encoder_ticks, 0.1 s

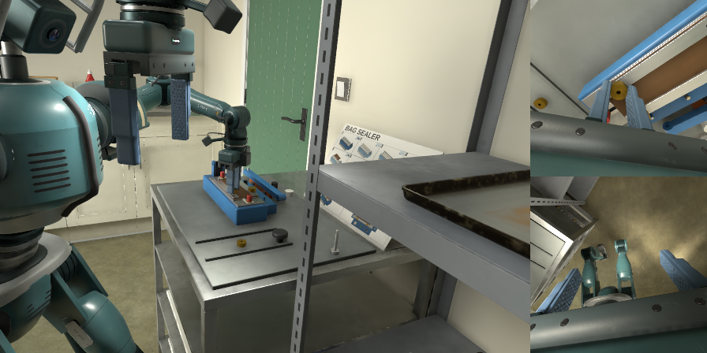R joints 152 36 -120 98 -42 96 -129, 379 -173 383, 0 0 -100, 0 -100 0, 110. L joints 49 102 -55 124 -87 82 -168, 295 435 104, -2 1 -100, 21 98 1, 22. Torso joints 362. Base. Camera 577 -549 481, -18 93 -31, 98 21 5
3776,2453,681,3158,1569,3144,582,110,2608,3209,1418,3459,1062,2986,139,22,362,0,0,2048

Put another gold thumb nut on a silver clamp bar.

3775,2453,681,3158,1569,3144,582,110,2606,3209,1420,3458,1063,2986,173,0,362,0,0,2048
